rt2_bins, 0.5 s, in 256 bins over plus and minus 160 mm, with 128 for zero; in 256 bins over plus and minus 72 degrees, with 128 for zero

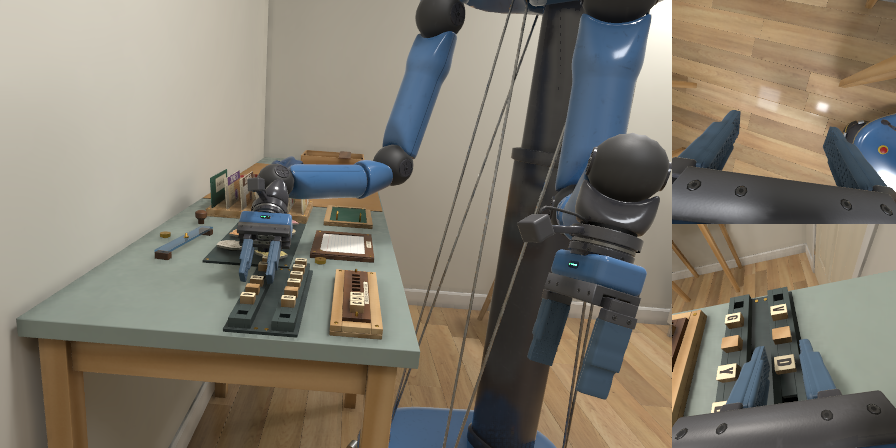R 595 -19 44, 43 69 -58, 85 -53 0, 36. L 429 460 86, 31 9 -95, -45 -87 -23, 94. Base. Camera 896 736 348, -50 -83 -25, -86 50 7

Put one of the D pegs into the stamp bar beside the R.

0 127 128 137 128 128 128 255 128 128 128 128 128 128 0 128 128 128
